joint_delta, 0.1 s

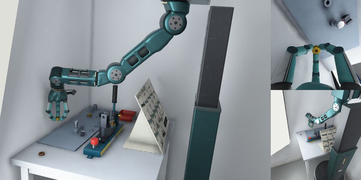R joints -21 39 53 -39 -85 -99, 589 118 89, 0 1 -100, -50 86 0, 19, tips 0 -17 151, 16 9 152, -16 9 151. Torso joints 755. Base. Camera -54 1152 563, 23 -94 -25, -96 -26 8

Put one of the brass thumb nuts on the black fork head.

R500501495500504502485t500512494i483490491m515492491 T528 B500500500
